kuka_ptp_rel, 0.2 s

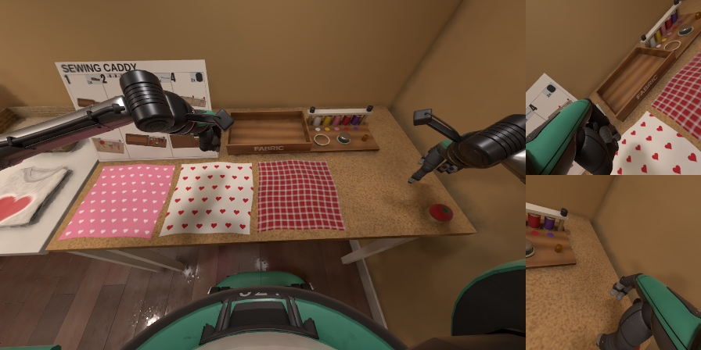R joints -25 64 28 132 33 -90 75, 389 -438 912, 3 0 -100, 63 -78 1, 65, tips 15 7 125, 24 87 125, 6 87 125, -10 40 66, -22 39 60. L joints 75 56 -72 129 50 -77 57, 451 107 953, 0 0 -100, -96 26 0, 0, tips 21 -44 80, 17 -48 125, 6 -44 74, -10 -40 66, -22 -39 60. Torso joints 252. Base. Camera 126 -3 1294, 57 -2 -82, -4 -100 0

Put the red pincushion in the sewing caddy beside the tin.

R: PTP_REL {A1 -4.62, A2 -6.28, A3 6.93, A4 1.19, A5 -0.96, A6 0.60, A7 -6.09}
